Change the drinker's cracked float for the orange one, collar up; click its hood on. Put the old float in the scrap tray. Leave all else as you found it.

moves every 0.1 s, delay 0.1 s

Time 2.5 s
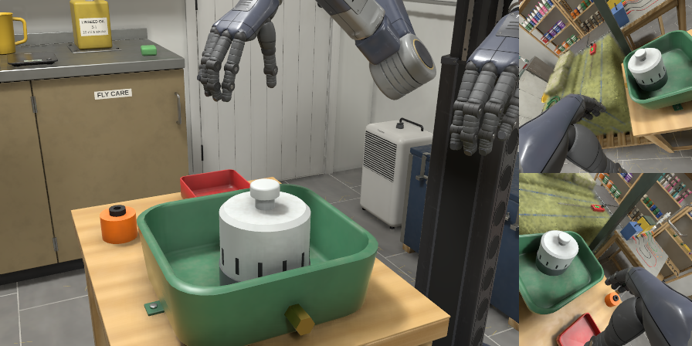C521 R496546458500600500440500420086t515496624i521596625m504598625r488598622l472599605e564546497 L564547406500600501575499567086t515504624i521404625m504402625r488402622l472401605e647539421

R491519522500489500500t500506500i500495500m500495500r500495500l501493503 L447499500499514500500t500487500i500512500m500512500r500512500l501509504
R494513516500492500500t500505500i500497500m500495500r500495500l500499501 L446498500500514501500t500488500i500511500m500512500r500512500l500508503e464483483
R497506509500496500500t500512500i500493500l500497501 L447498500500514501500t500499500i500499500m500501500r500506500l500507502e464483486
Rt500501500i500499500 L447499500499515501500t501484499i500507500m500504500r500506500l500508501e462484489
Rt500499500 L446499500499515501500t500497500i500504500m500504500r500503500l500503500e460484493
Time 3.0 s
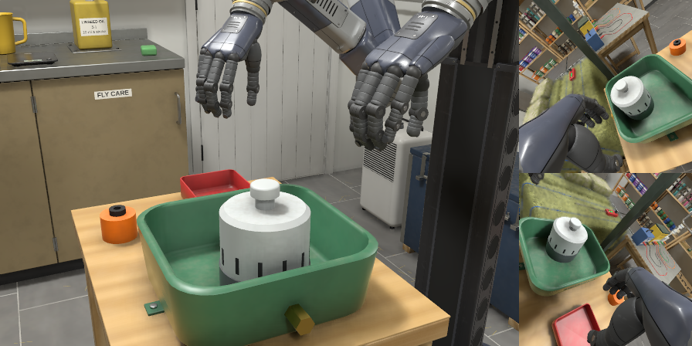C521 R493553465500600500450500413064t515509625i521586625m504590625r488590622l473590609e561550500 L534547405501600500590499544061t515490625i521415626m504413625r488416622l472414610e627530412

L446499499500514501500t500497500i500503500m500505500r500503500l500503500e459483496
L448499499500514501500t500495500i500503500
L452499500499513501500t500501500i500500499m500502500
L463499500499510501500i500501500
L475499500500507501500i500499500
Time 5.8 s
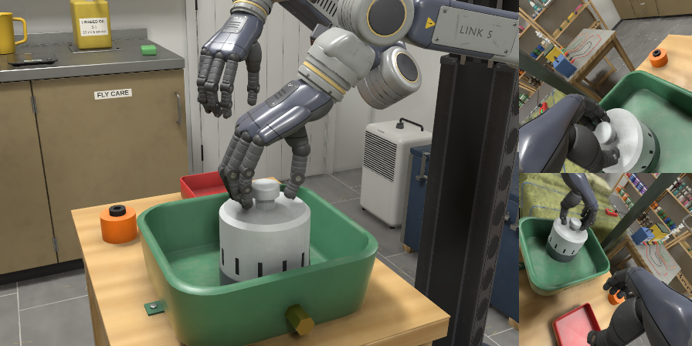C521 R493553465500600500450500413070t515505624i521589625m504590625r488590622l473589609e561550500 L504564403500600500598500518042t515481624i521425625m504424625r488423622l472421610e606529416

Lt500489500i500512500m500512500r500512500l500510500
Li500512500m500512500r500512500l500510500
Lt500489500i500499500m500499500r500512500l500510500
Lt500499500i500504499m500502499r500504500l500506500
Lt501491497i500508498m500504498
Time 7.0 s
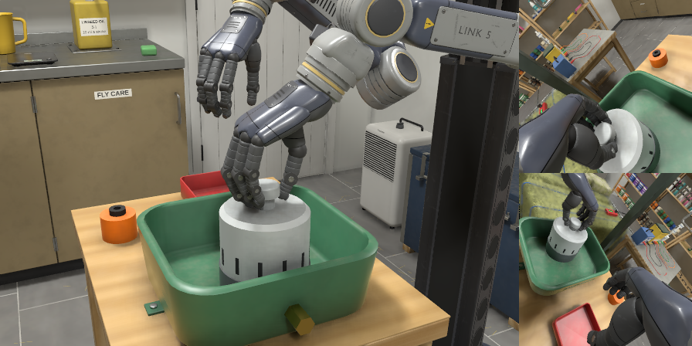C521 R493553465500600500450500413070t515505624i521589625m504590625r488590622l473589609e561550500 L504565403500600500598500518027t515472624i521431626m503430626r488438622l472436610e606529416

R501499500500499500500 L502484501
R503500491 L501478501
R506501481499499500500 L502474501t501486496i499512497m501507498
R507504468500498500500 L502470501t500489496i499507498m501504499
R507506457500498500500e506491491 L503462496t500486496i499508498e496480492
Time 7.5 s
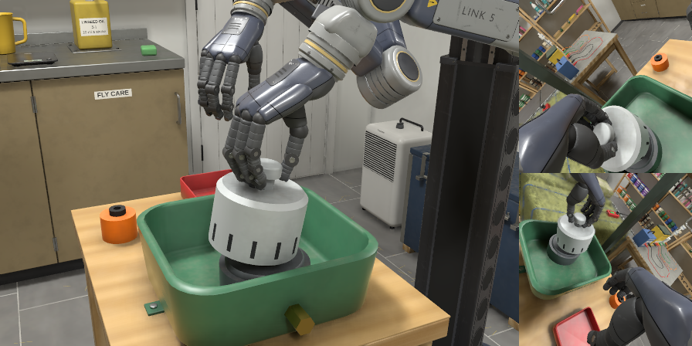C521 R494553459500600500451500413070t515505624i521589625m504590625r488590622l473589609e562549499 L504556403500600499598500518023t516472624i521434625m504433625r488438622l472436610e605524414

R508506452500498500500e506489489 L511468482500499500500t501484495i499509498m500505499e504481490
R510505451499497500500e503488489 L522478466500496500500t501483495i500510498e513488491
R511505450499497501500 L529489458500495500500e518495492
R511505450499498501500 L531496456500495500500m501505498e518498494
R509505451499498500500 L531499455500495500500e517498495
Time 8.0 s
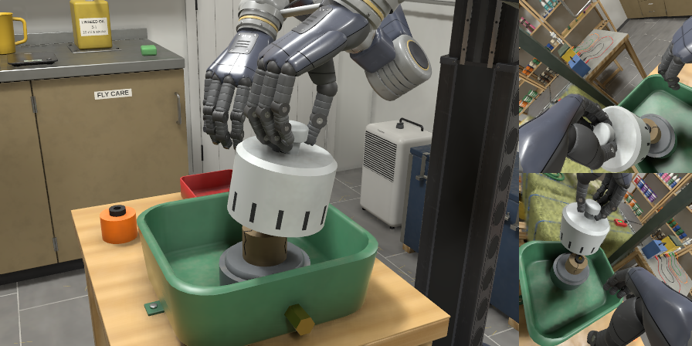C521 R499557432500600500456500410070t515505624i521589625m504590625r488590622l473589609e564542493 L514544388500600500597500523023t515472624i522434625m504433625r488438622l472436610e612519409

R508505451499497500500 L530499455500494500500e515496495
R508506454 L528499457500494500500e512495496
R508505458499498500500 L526498460500495500500e509494497
R506503468499498500500 L521498470500497500500e505493497
R503501479 L515499480499498500500
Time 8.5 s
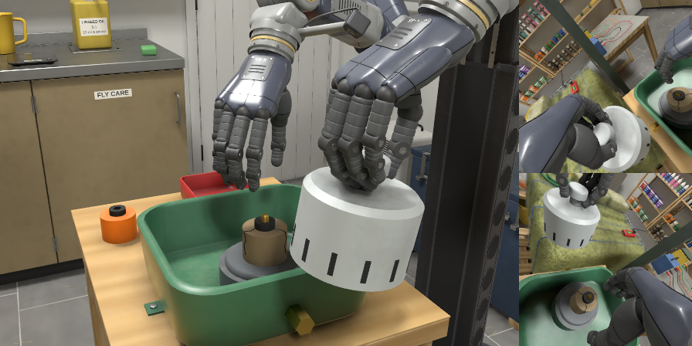C521 R504560406501600500460501408070t515505624i521589625m504590625r488590622l473589609e559533486 L529544363500600500594500533023t515472624i522434625m504433625r488438622l472436610e619516407

R501500490 L507498491
hold
hold
hold
hold
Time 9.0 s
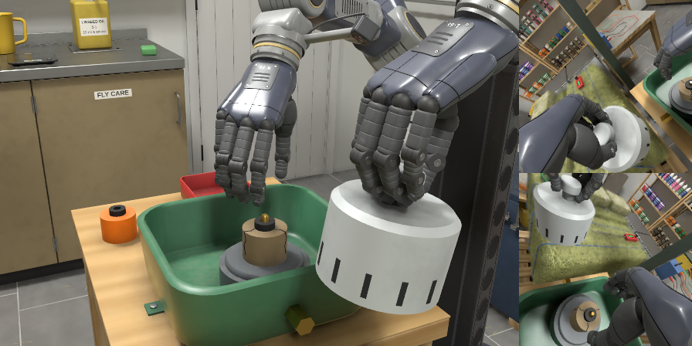C521 R504561402500600500460500408070t515505624i521589625m504590625r488590622l473589609e558532485 L532544359500600500594501534023t515472624i522434625m504433625r488438622l472436610e619516407

hold
hold
L500498503
hold
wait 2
R500509502
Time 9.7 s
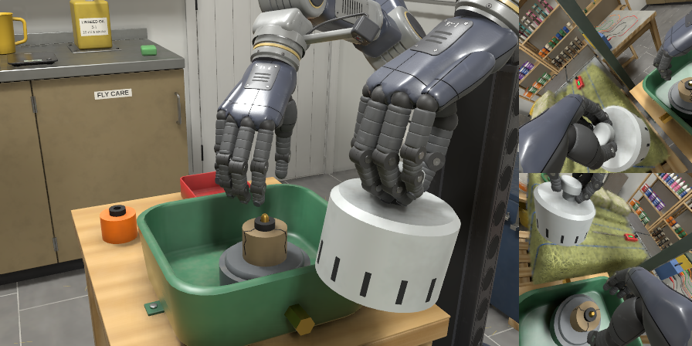C521 R504561402500600500460500408070t515505624i521589625m504590625r488590622l473589609e559532485 L532543359500600500594500534023t515472624i522434625m504433625r488438622l472436610e619516407

R500520502500500501500
R499526502
R499525502t500504500i500496500m500496500r500496500l499498500 Lt503483495
R500522502i500495500m500495500r500495500
R500519502t500502500i500499500m500499500
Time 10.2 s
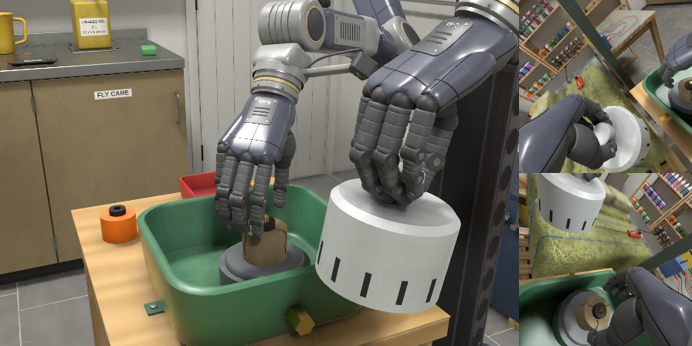C521 R504573402500600500460500408064t515507624i521586625m504587625r488587622l473585610e558537488 L532544359500600500594500534023t516472624i522434625m504433625r488438622l472436610e619516407

R500510502t500508500i500497500m500498500
R500503502t500503500i500498500
Rt500509500i500494500m500497500
Rt500502500i500498500m500499500r500495500l499500498
Rt500508500i500496500m500497500r500493500l499497498
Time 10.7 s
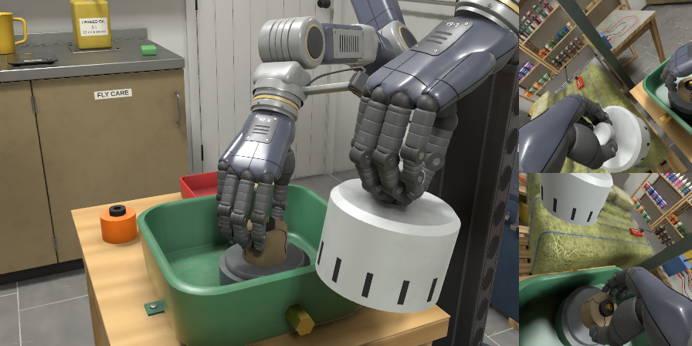C521 R504576402500600500460500408054t515514625i521582625m504584625r488584622l473584611e558538489 L532543359500600500594500534023t516472624i522434625m504433625r488438622l472436610e619516407

Rt501513498i500493499m500495499l500496498
Rt501516497i500491499m500494499
Rl500499500
Rt501517497i500489499m500494499r500497500l500497500
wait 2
R500488502i499490499
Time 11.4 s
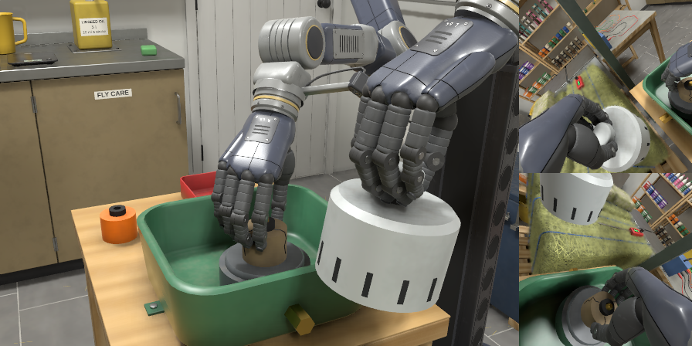C521 R504576402500600500460500408049t515517624i522580625m504581625r488576622l473577609e558538489 L532543359500600500594500534023t516472624i522434625m504433625r488438622l472436610e619516407

R500476502
R500466501
R500461503e501483489
R498462511500498500500
R496469522500497500500
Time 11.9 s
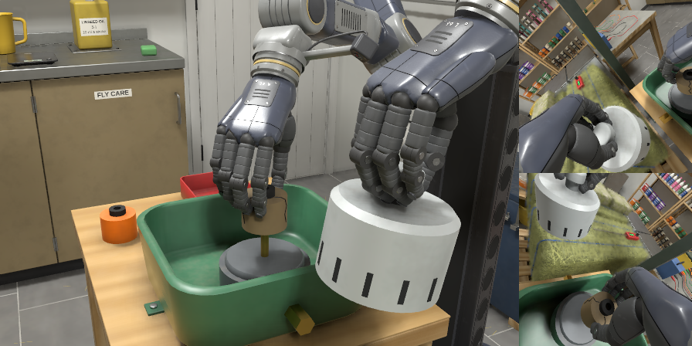C521 R504561403499600500460499408049t515517624i521580625m504581625r488575622l473577609e559532485 L532543359500600500594500534023t516472624i522434625m504433625r488438622l472436610e619516407

R492484536500495500500
R490498547501493499500
R489504552501492499500 Lt501483495i498510497
R488505553500492500500e498517512
R488506553500492500500e496515511
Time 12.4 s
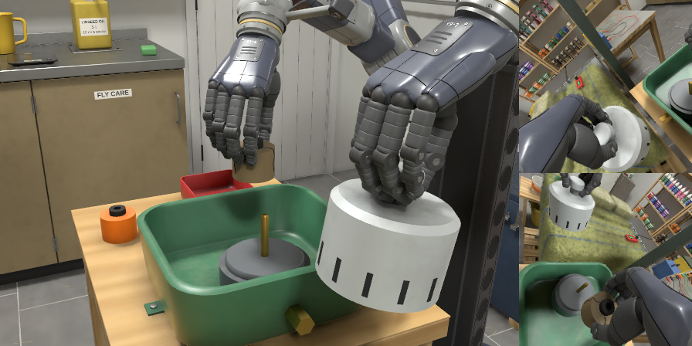C521 R499556424500600500471500404049t515517624i521580625m504581625r488575622l473577609e560540491 L532543359500600500594500534023t516472624i521434625m504433625r488438622l472436610e619516407

R489506552501492499500e492514511
R488505553501492499500e489513511
R488505553500492500500e488512510
R488506553500492500500e486511510
R489507552501492499500e484510510
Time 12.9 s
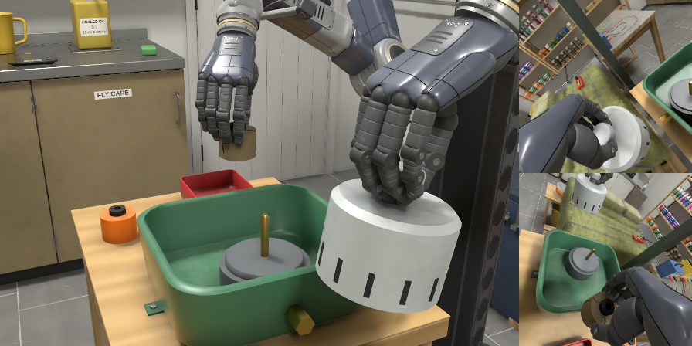C521 R493559452499600499486499401049t515517624i521580625m504581625r488575622l473577609e555548498 L532544359500600500594500534023t516472624i521434625m504433625r488438622l472436610e619516407

R489513550501491499500e484510512
R490521546501491499500e486512514
R492530535
R495536523500499500500
R498532512
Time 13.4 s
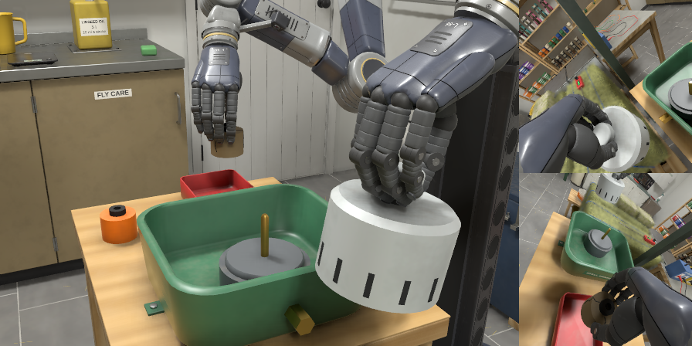C521 R488570475500600500498500400049t515517624i521580625m504581625r488575622l473577609e551556507 L532544359500600500594500534023t516472624i521434625m504433625r488438622l472436610e619516407

R500522505
R501511501 Lt500483494i500510497m500504499
hold
R500500501
hold
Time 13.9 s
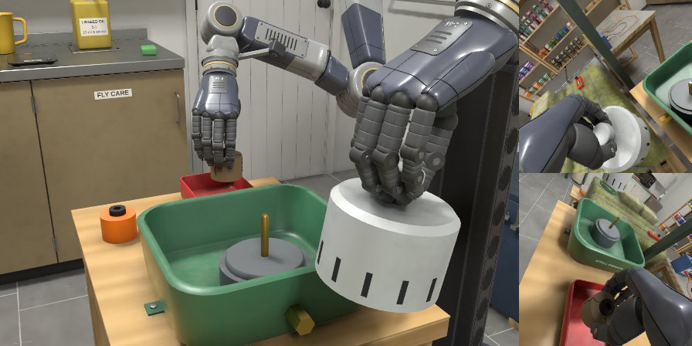C521 R488579476500600500498500400049t515517624i521580625m504581625r488575622l473577609e553558511 L532543359500600500594500534023t514471623i521434625m504432625r488438622l472436610e619516407

R500501501
R500508502
R500517503e504503505
R500523503500499500500e505504508
R500524503e505505510
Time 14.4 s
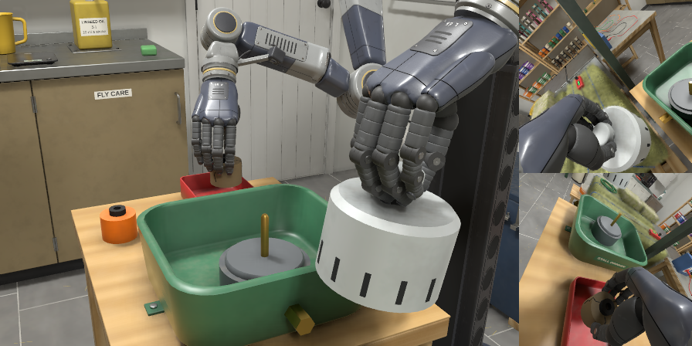C521 R487584477500600500498500400049t515517624i521580625m504581625r488575622l473577609e554559513 L532543359500600500594500534023t514471623i521434625m504432625r488438622l472436610e619516407

R501521503e504505509
R500515502t500512498i500492499m501496499
R500507501t500504500i500497500m500499500
Rt500499500i500501500m500501500r500501500l500501500
Rt500498500i500502500m500502500r500503500l500503500
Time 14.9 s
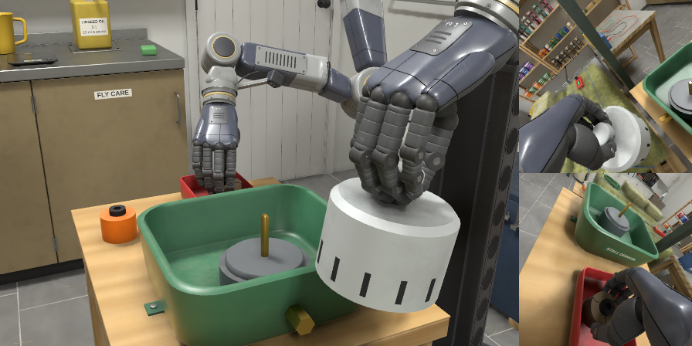C521 R487592477500600500499500400051t515516624i521581625m504582625r488575622l473577609e556561516 L532543359500600500594500534023t514471623i521434625m504432625r488438622l472436610e619516407

Rt500497500i500504500m500503500r500504500l500504500
Rt500496500i500504500m500504500r500505500l500505500
Rt500496500m500503500r500504500l500504500
Rt500496500i500501500m500500501r500506500l500507500
Ri500499500m500499500l500505500 Lt502483495m501505498
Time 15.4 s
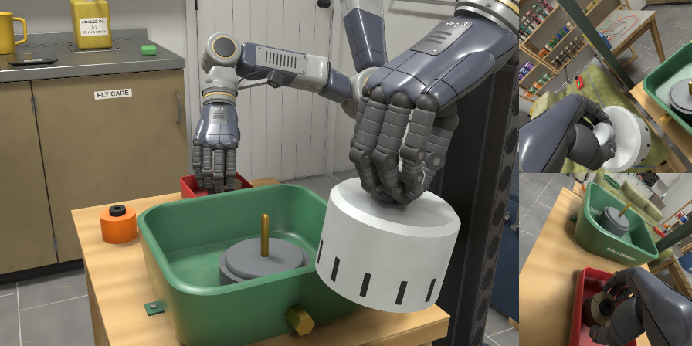C521 R487592477500600500499500400060t515511624i521586625m504586625r488581622l472583609e556561517 L532543359500600500594500534023t514471623i521434625m504432625r488438622l472436610e619516407

Ri500499500
hold
hold
R501490501t500495500i500505500m500505500r500505500l501502500
R500479500500501500500
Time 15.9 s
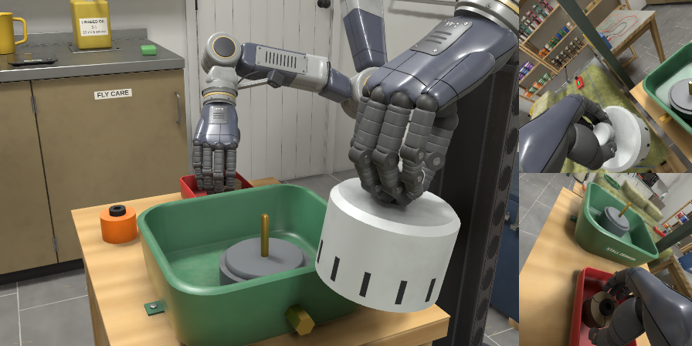C521 R487592477500600500499500400061t515509624i521585625m504585625r488585622l472588609e555561516 L532543359500600500594500534023t514471623i521434625m504432625r488438622l472436610e619516407

R494471496500505500500
R486469491500509500500i500501500l500502500
R475480482500511500500e485482472
R465494475500511500500e481480473
R460501471499511501500e477480477
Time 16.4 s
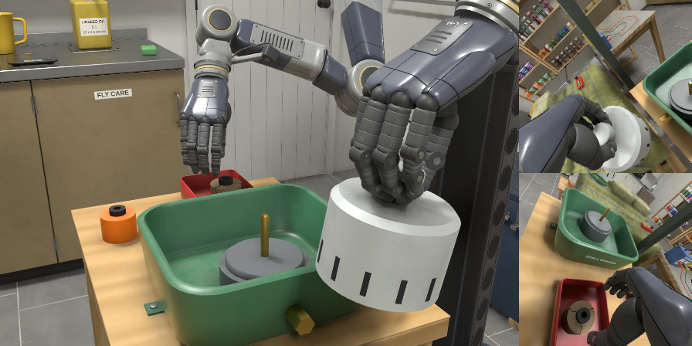C521 R479580471500600500485501401070t515504624i521589625m504589625r488590622l473590609e548553504 L532543359500600500594501534023t514471623i521434625m504432625r488438622l472436610e619516407

R459502471499511501500e476480480
R459501471500511501500e474479482
R460501472500511501500e473479485 Lt503483495m500505499
R462501473499510501500e473479488
R465501475499509501500
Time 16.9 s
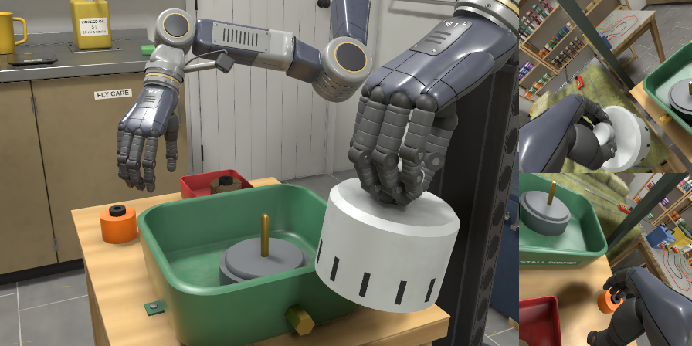C521 R457581455500600501466501406070t515504624i521589625m504590625r488590622l473590609e534542495 L532544359500600500594500534023t515471623i521434625m504432625r488438622l472436610e619516407

R473500481499508501500
R483500487499505501500
R492500494
R498500499500501501500
hold
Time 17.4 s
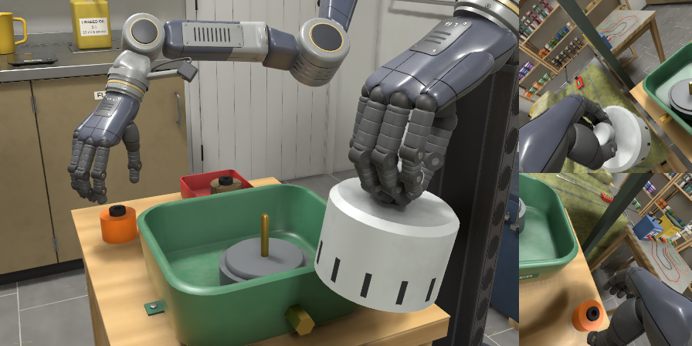C521 R446581447500600500457500410070t515504624i521589625m504590625r488590622l473590609e528537494 L532543359500600500594500534023t515471623i521434625m504433625r488438622l472436610e619516407

hold
R501508502499500500500
R501516502499500499500
R501520503
R501520502t500505500i500495500m500496500r500496500l499497500
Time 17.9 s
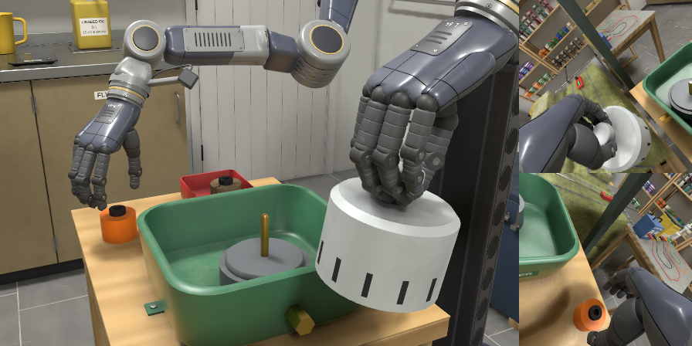C521 R446585447500600500456500410070t515504624i521589625m504590625r488590622l473590609e528539495 L532543359500600500594500534023t515471623i521434625m504433625r488438622l472436610e619516407

R502518502t500504500i500498500m500499500r500495500l499497500
R501515501t501510500i500495500m500497500
R501509501t500502500i500499500m500499500
Rt500507500i500495500m500497500
Rt500498500i500499500
